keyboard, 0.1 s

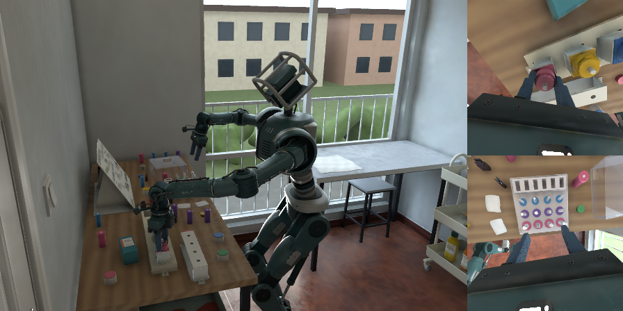R -202 653 1933, -26 96 1, -42 -13 90, 62. L -254 755 1226, 0 100 0, 29 0 96, 38. Base. Camera 853, 0 32 95, 100 -1 0

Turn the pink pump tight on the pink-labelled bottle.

L> e11 x15
